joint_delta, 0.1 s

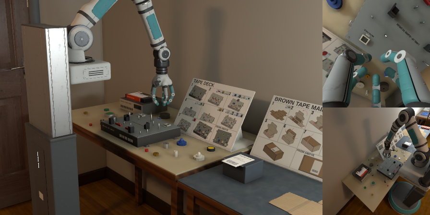R joints 9 36 122 0 22 -83, 485 -67 963, 0 0 -100, 27 96 0, 42, tips 0 -29 147, 27 -9 146, 17 24 146, -17 23 147, -27 -9 147. Torso joints 843. Base. Camera -759 -1662 1484, 59 76 -26, 79 -61 0

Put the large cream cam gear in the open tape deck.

R477488496499517508514t500494500i507497500m504506500r496505500l493497500 B500500500
